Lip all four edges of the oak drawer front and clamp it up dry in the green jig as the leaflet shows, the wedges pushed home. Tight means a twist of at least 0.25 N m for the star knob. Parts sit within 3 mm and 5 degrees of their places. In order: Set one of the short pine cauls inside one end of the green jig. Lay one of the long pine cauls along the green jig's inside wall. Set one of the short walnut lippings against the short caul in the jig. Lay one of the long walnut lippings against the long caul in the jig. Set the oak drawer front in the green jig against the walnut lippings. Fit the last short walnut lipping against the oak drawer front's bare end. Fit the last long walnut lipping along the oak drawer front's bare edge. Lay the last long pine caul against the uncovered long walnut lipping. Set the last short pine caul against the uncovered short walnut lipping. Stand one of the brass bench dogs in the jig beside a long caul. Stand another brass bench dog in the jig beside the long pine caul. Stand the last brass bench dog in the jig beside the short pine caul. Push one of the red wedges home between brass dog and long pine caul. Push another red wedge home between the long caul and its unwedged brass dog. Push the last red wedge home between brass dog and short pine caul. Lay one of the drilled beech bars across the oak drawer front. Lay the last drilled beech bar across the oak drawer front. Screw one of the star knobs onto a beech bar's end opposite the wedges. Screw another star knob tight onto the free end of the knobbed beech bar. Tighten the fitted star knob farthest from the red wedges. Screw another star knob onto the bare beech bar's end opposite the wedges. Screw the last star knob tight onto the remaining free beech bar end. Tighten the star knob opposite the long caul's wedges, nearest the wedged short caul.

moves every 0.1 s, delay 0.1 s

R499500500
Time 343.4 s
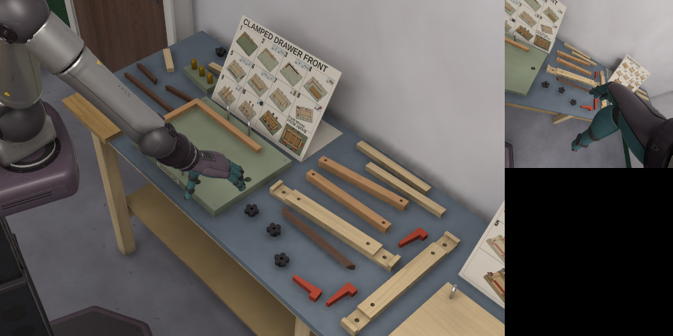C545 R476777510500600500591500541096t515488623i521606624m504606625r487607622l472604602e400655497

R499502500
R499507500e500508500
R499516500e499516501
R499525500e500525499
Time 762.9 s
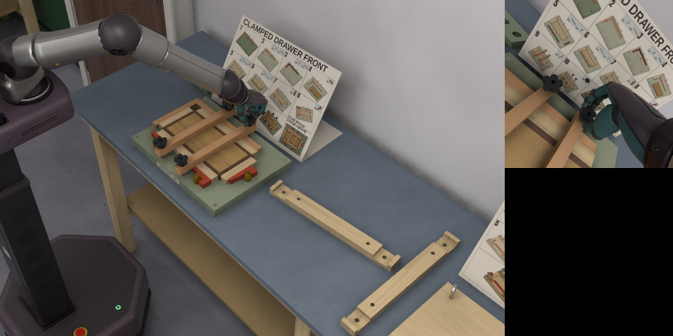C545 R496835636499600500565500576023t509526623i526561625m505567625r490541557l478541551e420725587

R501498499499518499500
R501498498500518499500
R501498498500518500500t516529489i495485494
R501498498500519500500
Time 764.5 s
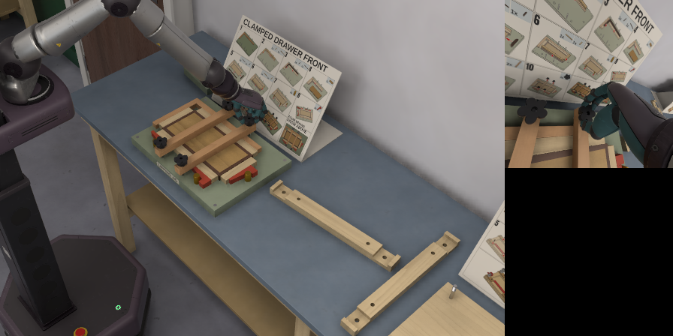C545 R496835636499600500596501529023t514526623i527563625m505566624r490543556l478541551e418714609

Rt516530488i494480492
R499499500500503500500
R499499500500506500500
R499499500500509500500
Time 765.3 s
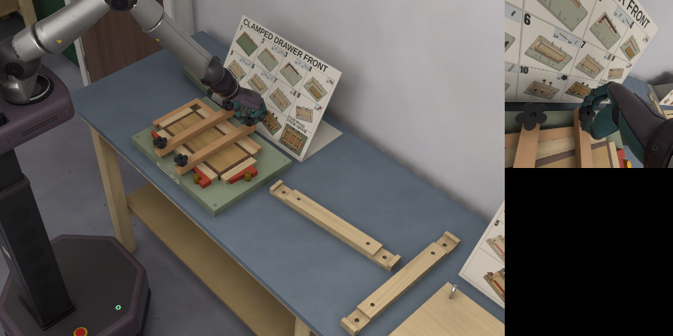C545 R496835636499600501598501519023t513526623i527562625m505566624r490543556l478541551e418713615

R499499500500507500500
R499499500500507500500
R499498500500507500500
R499498500500506500500
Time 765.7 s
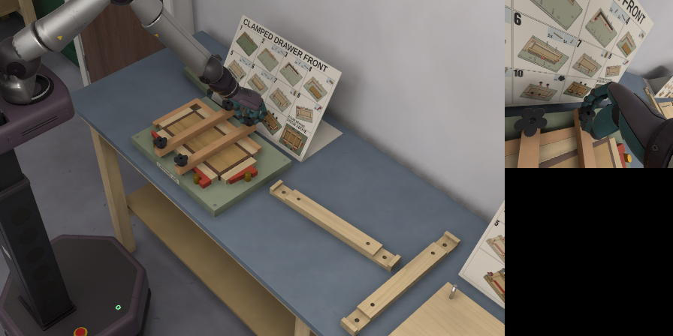C545 R496835636499600501599500512023t513526623i527562625m505566624r490543556l478541551e417713621

R499498500500506500500
R499498500500506499500
R499498500499506499500
R499498500500507500500
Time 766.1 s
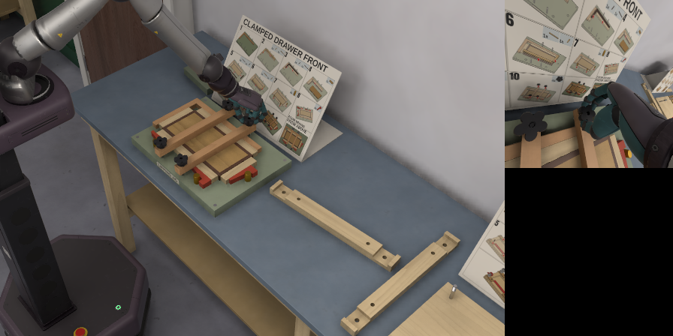C545 R496835636499600501600501507023t513526623i527562625m505566624r490543556l478541551e416713625

R499498500500507500500
R499498500500507500500
R499498500500506500500
R499498500500506500500
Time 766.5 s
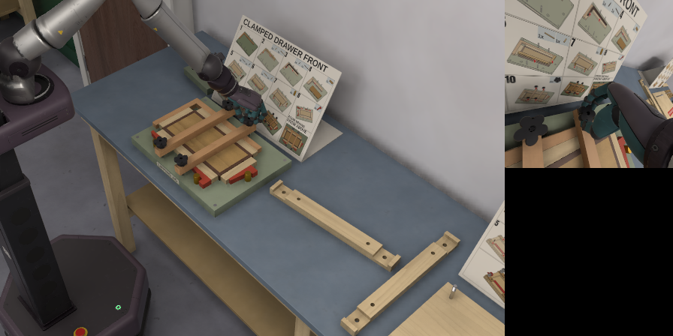C545 R496835636500600500600500501023t513526623i527562625m505566624r490543556l478541551e415713630

R499498500500506499500
R499498500499507499500
R499498500499506500500
R499498500500507500500
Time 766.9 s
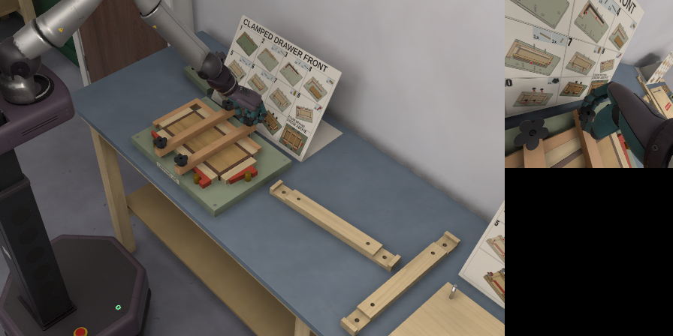C545 R496835636500600500600500496023t513526623i527562625m505566624r490543556l478541551e414713635

R499498500500508500500
R499498500500507499500
hold
hold
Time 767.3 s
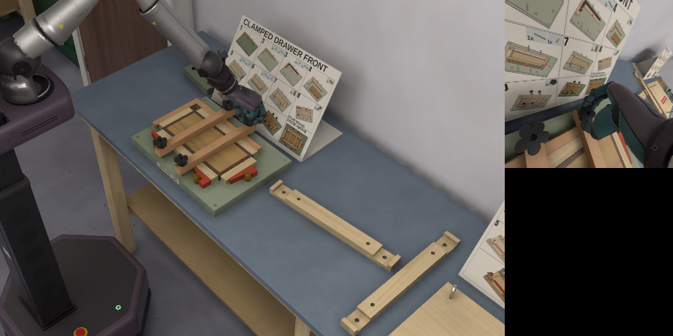C545 R496835636500600500599500490023t513526623i527562625m505566624r490543556l478541551e413715641

Rt515529490
Rt509514496i496491497m500493497
R499497500500502500500t500499500i500501500m500501500
Rt501498500i500503500m500502500
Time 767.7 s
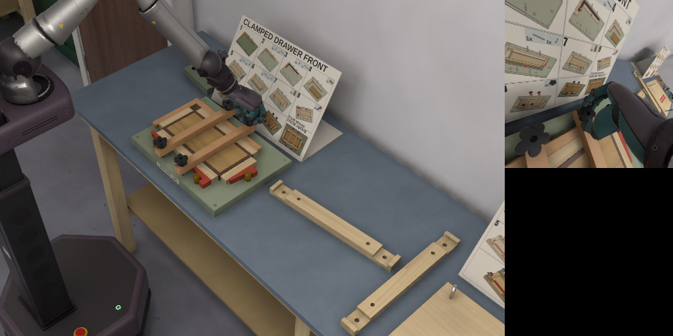C545 R496835636500600500599500489024t512526623i527562625m505566625r490543556l478541551e413715642

Rt501496500i500504500m500504500
R499498499t503490500i501514500m501511500r500498502l500499502
Rt504482500i499523499m501521500r500499504l500499503
Rt503486500i497518499m501515500r501497504l501497504
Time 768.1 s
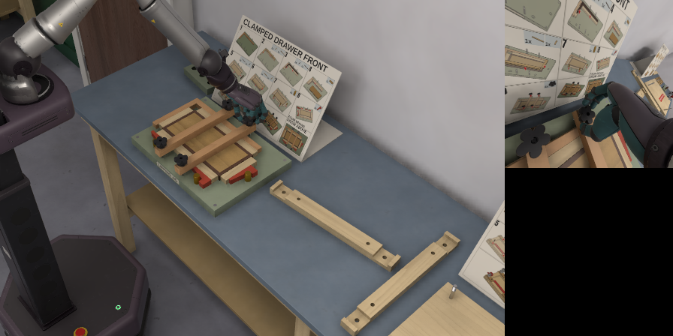C545 R496834636500600500599500487042t513518624i528573625m505576625r490542557l478541552e412715644

Rt501494501i497507500m501505500r500499505l501499505
Rt500501501i498499501m500498500r500500504
Rr500500504l500500503
R499493499i499499500r500500502
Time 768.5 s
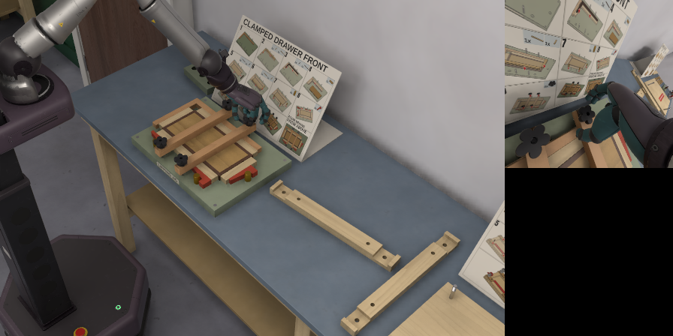C545 R496835636500600500599500487062t514508625i524585625m506585625r490541563l479539557e412715644

R498481499r500500502l500500502
R495468496500497500500r500500502
R490458492500494500500
R482458483500488500500
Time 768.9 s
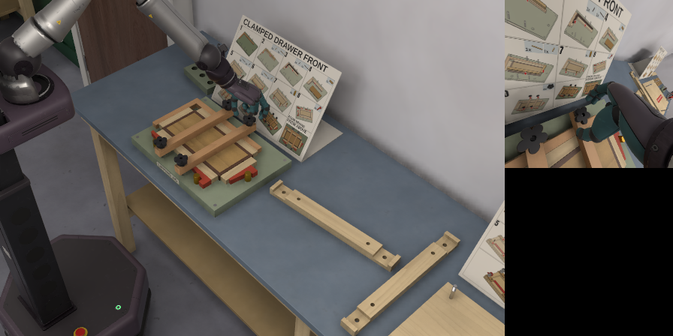C545 R496828636500600500599500489060t514509625i524584625m506585625r490541566l478539559e410712644

R473463476500482501500
R467471470500478501500
R466478469500476500500
R465483469501475500500
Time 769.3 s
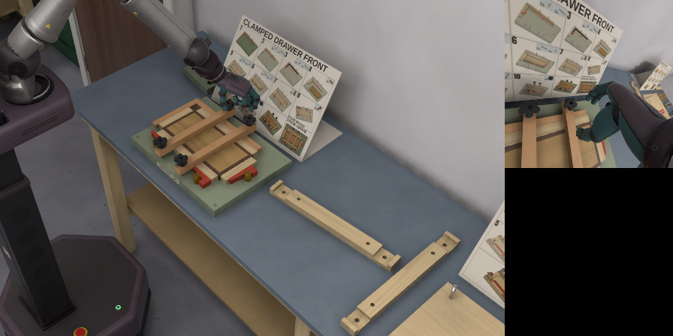C545 R487816627499600500600501509060t514509625i524584625m506585625r490540566l478539560e404698623

R464485469501474500500e475491411
R462485467501473499500e469495419
R465486470501475499500e469498435
R470489475501479500500e473500450
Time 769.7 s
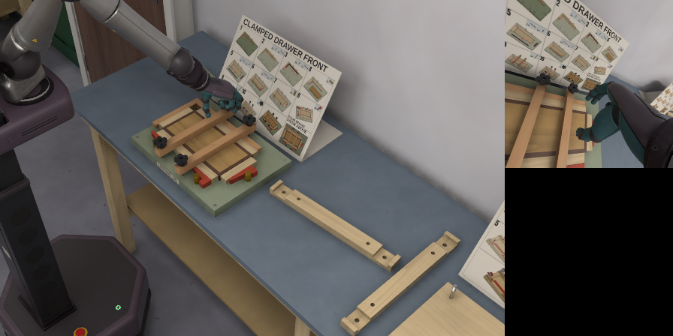C545 R474811616500600499592500539060t514509625i524584625m506585625r490540566l478539560e396693592

R480493483500486500500e482501470
R489497491500492500500e491501485
Re497501495
hold
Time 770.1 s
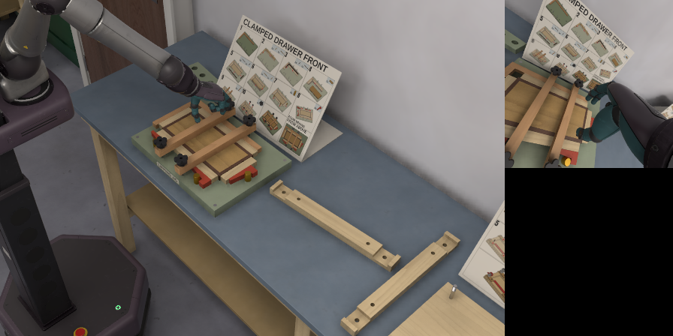C545 R468809611501600500584500554060t514509625i524584625m506585625r490540566l478539560e388692579

hold
hold
hold
hold
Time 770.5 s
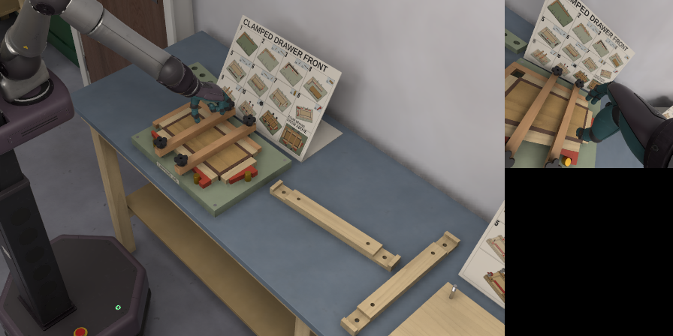C545 R468809611500600500584500554060t514509625i524584625m506585625r490540566l478539560e388693579

R500500500
hold
hold
hold
